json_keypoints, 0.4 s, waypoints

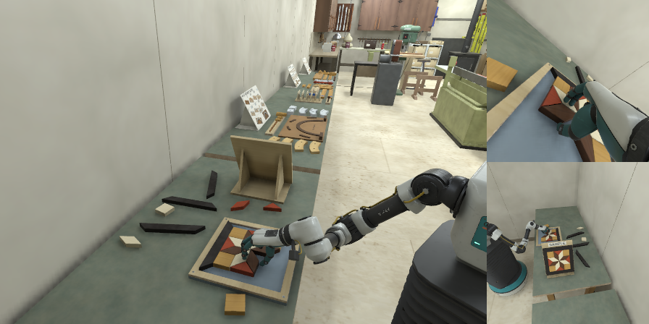R 481 -504 39, 16 -27 -95, 52 -79 31, 46, tips 15 17 124, 24 77 126, 6 77 126, -10 41 62, -21 39 57. Base. Camera 981 28 745, -58 -69 -43, -77 64 1
{"arm": {"points": [462.1, -471.8, 153.2, 464.1, -478.1, 29.0, 498.2, -530.3, 49.5], "thumb": [14.8, 16.8, 124.5], "index": [24.0, 77.5, 125.7], "middle": [6.5, 77.4, 125.7], "ring": [-10.0, 41.0, 62.3], "little": [-21.4, 39.3, 56.7]}, "base": [0.0, 0.0, 0.000]}

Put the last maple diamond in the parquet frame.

{"arm": {"points": [465.5, -476.9, 156.9, 467.4, -483.2, 32.7, 501.6, -535.4, 53.2], "thumb": [14.9, 16.5, 124.5], "index": [24.0, 78.0, 125.6], "middle": [6.5, 78.0, 125.6], "ring": [-10.0, 41.3, 65.0], "little": [-21.4, 39.3, 58.7]}, "base": [0.0, -0.1, 0.000]}
